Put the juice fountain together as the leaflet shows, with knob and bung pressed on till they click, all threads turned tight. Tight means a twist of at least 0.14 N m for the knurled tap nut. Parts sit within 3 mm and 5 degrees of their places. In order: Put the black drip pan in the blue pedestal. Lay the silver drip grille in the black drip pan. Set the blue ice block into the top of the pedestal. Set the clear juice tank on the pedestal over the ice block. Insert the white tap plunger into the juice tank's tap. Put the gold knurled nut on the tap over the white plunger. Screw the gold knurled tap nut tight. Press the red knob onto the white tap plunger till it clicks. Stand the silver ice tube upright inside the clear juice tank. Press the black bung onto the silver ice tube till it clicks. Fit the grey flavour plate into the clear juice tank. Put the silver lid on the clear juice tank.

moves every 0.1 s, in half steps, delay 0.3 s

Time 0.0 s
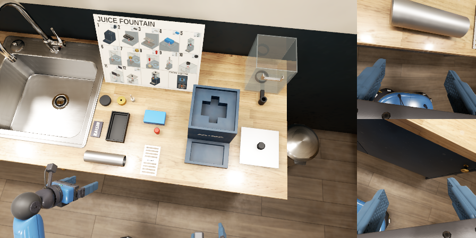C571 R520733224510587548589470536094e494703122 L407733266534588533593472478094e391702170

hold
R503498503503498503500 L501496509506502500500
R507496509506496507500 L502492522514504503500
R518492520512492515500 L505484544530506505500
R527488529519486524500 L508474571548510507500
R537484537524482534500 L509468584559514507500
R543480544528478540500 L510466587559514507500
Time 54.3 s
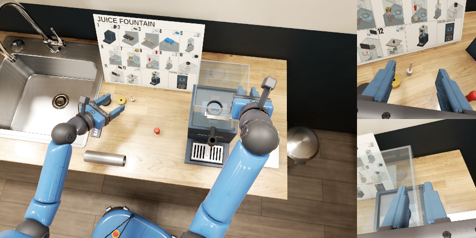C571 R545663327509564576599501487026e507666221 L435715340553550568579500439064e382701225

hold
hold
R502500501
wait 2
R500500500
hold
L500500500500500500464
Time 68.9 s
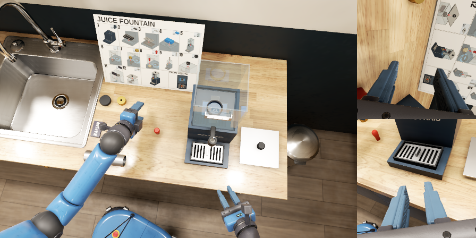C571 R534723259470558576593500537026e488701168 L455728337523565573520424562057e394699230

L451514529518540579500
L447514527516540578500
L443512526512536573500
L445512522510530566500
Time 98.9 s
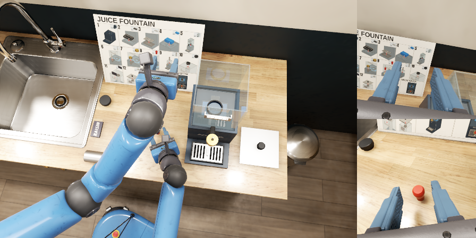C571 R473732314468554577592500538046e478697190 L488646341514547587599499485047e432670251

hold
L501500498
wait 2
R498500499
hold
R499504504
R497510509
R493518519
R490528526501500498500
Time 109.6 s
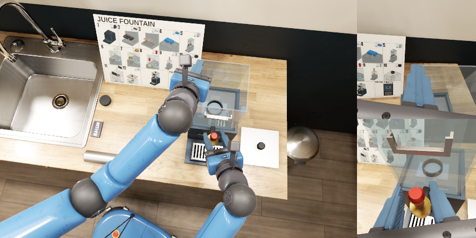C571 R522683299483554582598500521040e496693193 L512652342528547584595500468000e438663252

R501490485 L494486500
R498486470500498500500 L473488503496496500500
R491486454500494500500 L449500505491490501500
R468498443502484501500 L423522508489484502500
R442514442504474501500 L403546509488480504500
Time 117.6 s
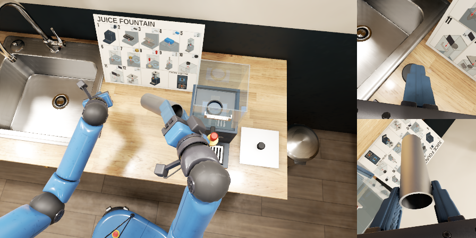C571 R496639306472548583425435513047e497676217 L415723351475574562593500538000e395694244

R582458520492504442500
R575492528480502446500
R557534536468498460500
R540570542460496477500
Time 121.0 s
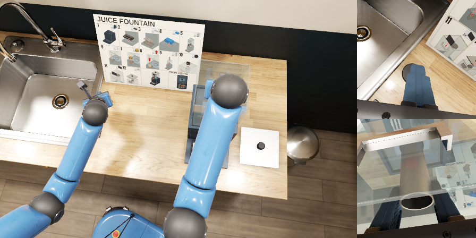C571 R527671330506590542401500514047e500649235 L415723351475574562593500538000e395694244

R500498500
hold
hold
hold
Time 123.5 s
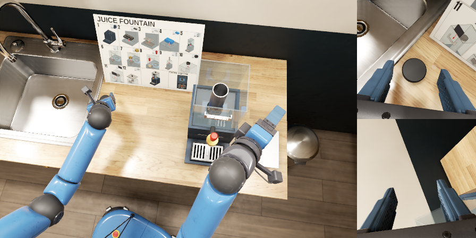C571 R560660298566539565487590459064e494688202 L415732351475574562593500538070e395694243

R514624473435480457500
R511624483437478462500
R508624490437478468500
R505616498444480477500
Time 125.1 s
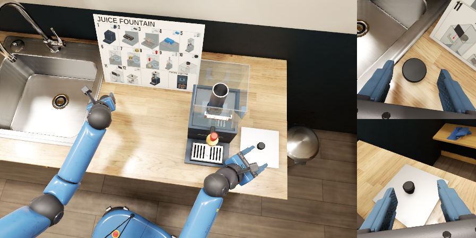C571 R567721288573550546553500415064e488696189 L415733351475574562593500538070e395694243

L490532520
L494530511
L498522506
L499512502
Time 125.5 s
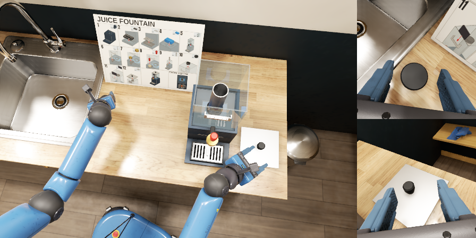C571 R567721288573550546553500415064e488696189 L413739355475574562593500538070e395692246

L500506500
hold
hold
L500498500500500500460
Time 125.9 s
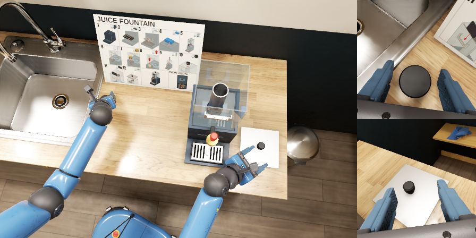C571 R567721288573550546553500415064e488696189 L412743357475574562593500538070e395692247

L500498500500500500460
L501500498500500500460
L501500498500500500460
L500500500500500500460
L500500500500500500490
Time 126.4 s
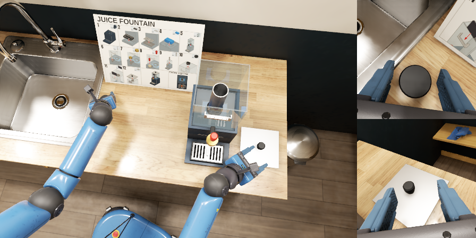C571 R567721288573550546553500415064e488696189 L412743357475574562593500538062e395692247

L500498500500500500490
L500492500500500500490
L501480498
L510456497500502500500
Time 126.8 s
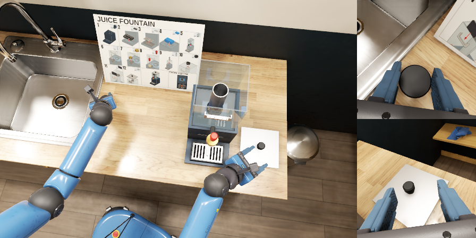C571 R567721288573550546553500415064e488696189 L412743357475574562593500538048e395692247

L523434496500506500500
L541412494500510500500
L557398491500514500500
L568394489500518500500
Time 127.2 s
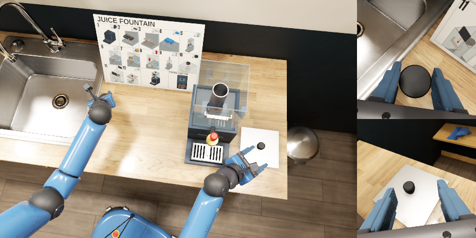C571 R567721288573550546553500415064e488696189 L414736356476574562593500537048e395692247

R500500500 L576394485500520500500
L583396484500520500500
L584398482500520500500
L585400483500520500500
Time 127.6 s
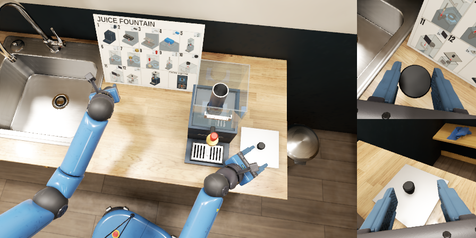C571 R567721288573550546553500415064e488696189 L429711354485574565597500523048e401690248

L588402481500520500500
L591404480500520500500
L593406479500520500500
L596408478500520500500
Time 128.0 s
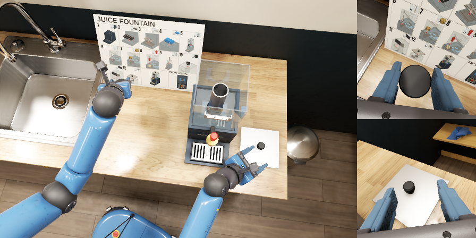C571 R567721288573550546553500415064e488696189 L446692350493574567599500510048e408686252

L598412477500520500500
L601416476498520499500
L601418474498520499500
L606420473501522498500
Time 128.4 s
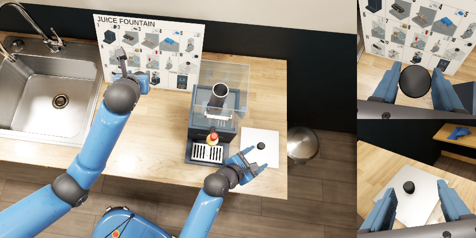C571 R567721288573550546553500415064e488696189 L469669345504574567600500493048e423672258

L609426472501522498500
L611434471500522500500
L616444470500524500500
L618464469501526498500
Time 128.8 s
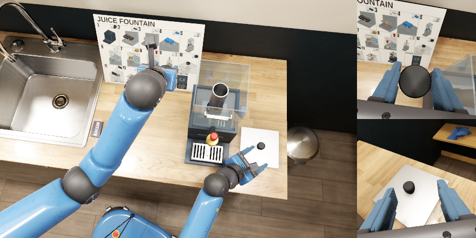C571 R567721288573550546553500415064e488696189 L493652340515575565597500477048e437657260

L616488470501524498500
L596520476501520498500
L569544481501516498500
L538556490501510498500
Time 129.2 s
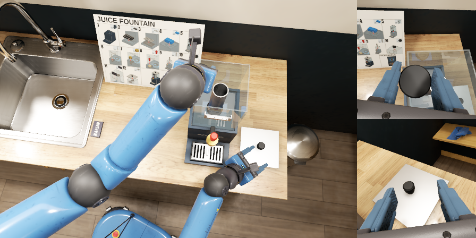C571 R567721288573550546553500415064e488696189 L515644334525575562593500462048e445645258

L513556499
L502542501500502500500
L500526500
L498512499
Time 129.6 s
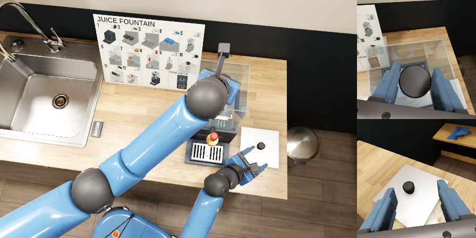C571 R567721287573550546553500415064e488696189 L529653331531574559588500453048e449640255

hold
hold
hold
hold
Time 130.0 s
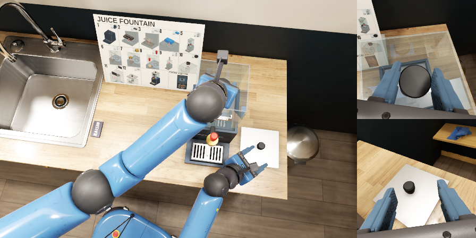C571 R567721288573550546553500415064e488696189 L529658331532574559588500453048e448644255

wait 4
L498502499
L498506499503500499500
L498508499
L501510498501500498500
L500510500
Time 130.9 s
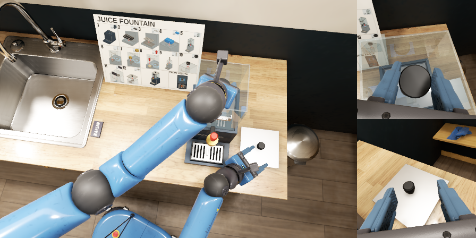C571 R567721288573550546553500415064e488696189 L529659331532574559588500453048e448645255

L500510500
L500510500
hold
hold
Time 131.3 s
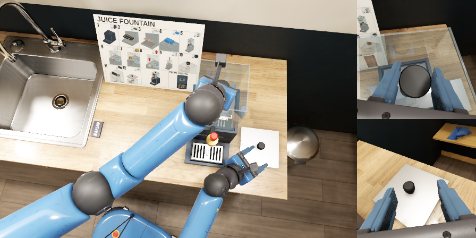C571 R567721288573550546553500415064e488696189 L529661331532574560588499453048e448646254

hold
L500504500
L500510500
L499518502
L501526503
L500536504
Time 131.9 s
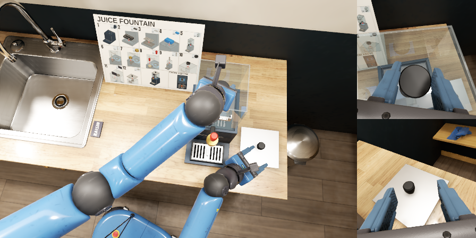C571 R567721288573550546553500415064e488696189 L529662331532573560588499453048e447647254

L502544505
L502548507
L502552507
L502554507
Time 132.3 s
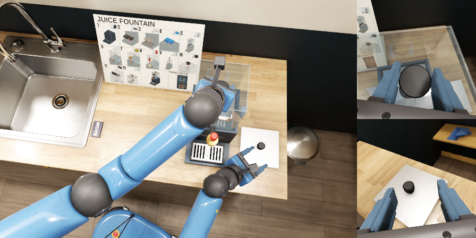C571 R566720287573550546553500415064e488696189 L529662331534572561588499453048e447647254

hold
hold
L504558508
L503562510
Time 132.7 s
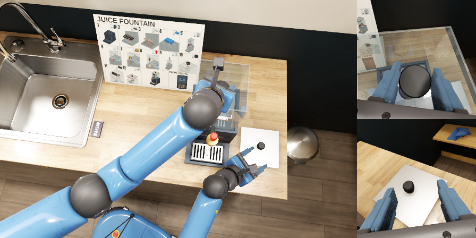C571 R566720287574550546553500415064e488696189 L529662331534571562588499453048e447648254

L503564510
L503568510
hold
hold
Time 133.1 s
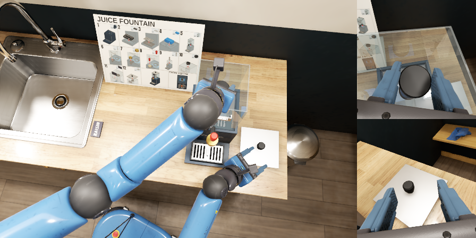C571 R566720286574550546553500415064e488696189 L529662331534570562588499453048e447648254

L503562510
L502554507
L502544507
L500532504
L499522502
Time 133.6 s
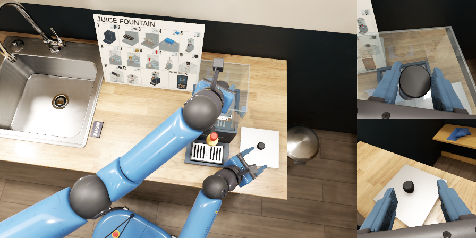C571 R566720286574550546553500415064e488696189 L529663331534570562588499453048e447648254

L500510500
L498504499
L498498499
hold
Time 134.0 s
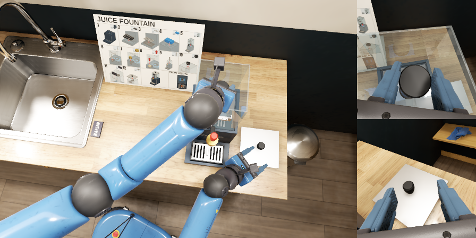C571 R567720287573550546553500415064e488696189 L529663331533572561588499453048e447648254

hold
hold
hold
L499498497500500500516
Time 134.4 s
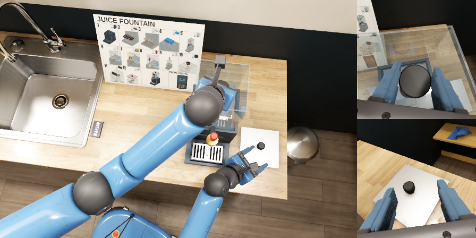C571 R567721288573550546553500415064e488696189 L529663331533573560588499453048e447647254

hold
hold
hold
hold
hold
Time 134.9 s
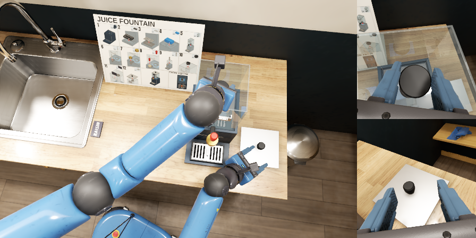C571 R567721288573550546553500415064e488696189 L529662331533573560588499453054e447647254

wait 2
L498490499500500500524
L498480499
L500464500
L497450501499498497500
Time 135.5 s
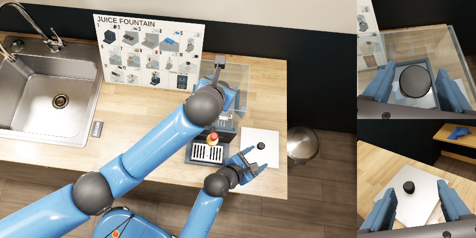C571 R567721288573550546553500415064e488696189 L529662331533573560588499453064e447647254

L486442508497490486500
L470446517493480472500
L445462527486466458500
L424486534477452447500
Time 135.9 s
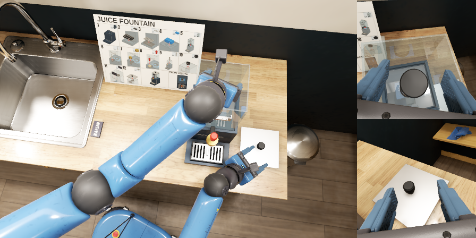C571 R567721288573550546553500415064e488696189 L528653331533573560589497454088e448644256

L410516535470446442500
L405542531464444442500
L407558521459442444500
L412564514456440447500
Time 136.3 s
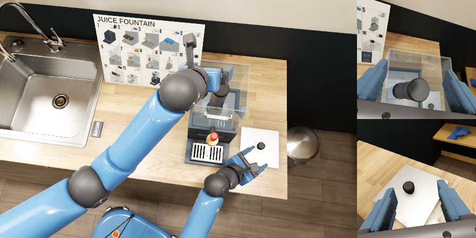C571 R567721288573550546553500415064e488696189 L515647337540568562591461484088e439655259

L416568507452440450500
L418570504450442451500
L421572501448440455500
L422572497446438456500
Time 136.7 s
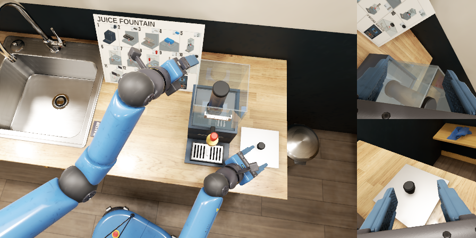C571 R567721288573550546553500415064e488696189 L495660341542570558562431537088e425669260

L426572494445438458500
L429570491446438463500
L430568487445436465500
L431566485444436466500
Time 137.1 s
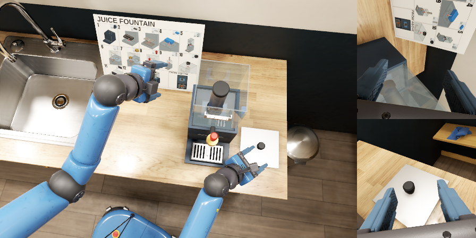C571 R567721288573550546553500415064e488696189 L477676341543576549511442581088e413678259

L431566485445436469500
L432564483445434471500
L434562482443434475500
L434560482443434477500
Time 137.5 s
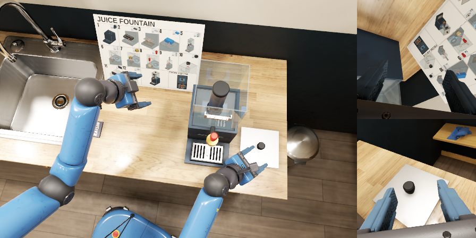C571 R567721288573550546553500415064e488696189 L462691338544582536457483589088e402685256

L433558479442432478500
L433556479444432479500
L435554480443432481500
L433552479442432485500
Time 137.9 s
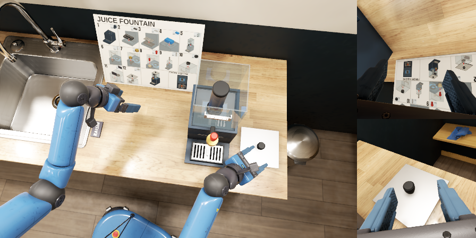C571 R567721288573550546553500415064e488696189 L447705334546586523420528554088e394689253

L433550479441432487500
L433550479441432487500
L430546482441432487500
L429544484438434488500
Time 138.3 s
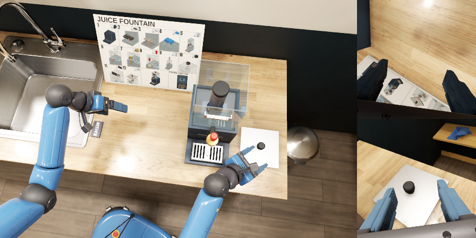C571 R567721288573550546553500415064e488696189 L432717329549586509414550491088e386692250

L425542485438434490500
L422538486440434490500
L425534489443440492500
L430528493450448492500
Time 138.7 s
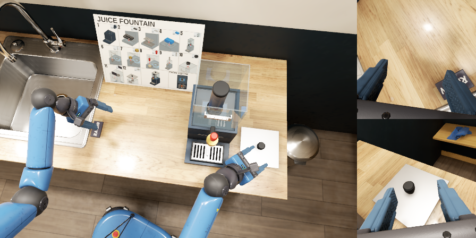C571 R567721288573550546553500415064e488696189 L419726326556583498436542436088e380693249

L446518497463462495500
L467512498479476499500
L485506499492490499500
L496502499498498499500
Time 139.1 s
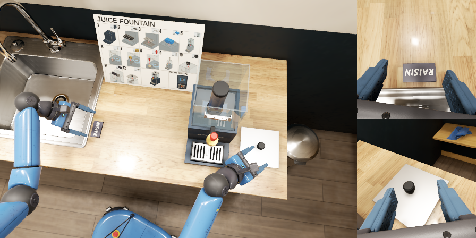C571 R567721288573550546553500415064e488696189 L401734323565575491479506402088e372693249

hold
hold
hold
hold
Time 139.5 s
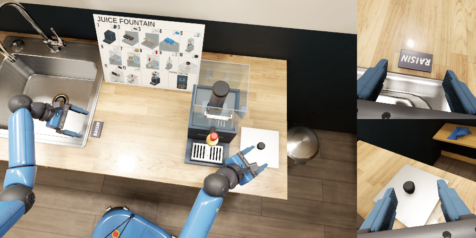C571 R567721288573550546553500415064e488696189 L398735323567574491486500401088e371693249

L509506499
L518514496
L525524495
L530530494499500502500
L525532496
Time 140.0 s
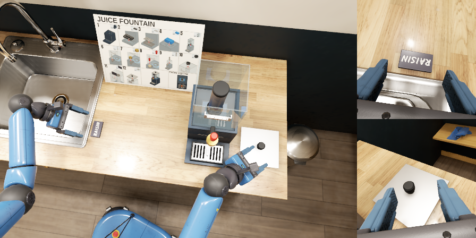C571 R567721288573550546553500415064e488696189 L399736323566574491486500401088e372693249

L513530499
L504522500
L503514499
hold
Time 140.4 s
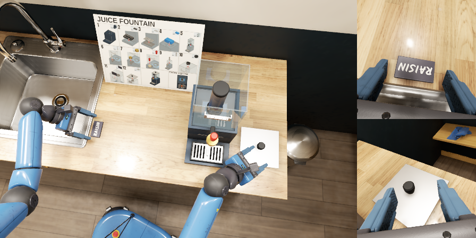C571 R567721288573550546553500415064e488696189 L405743322566575490486500401088e373693248

hold
hold
L500500500500500500460
L500500500500500500460
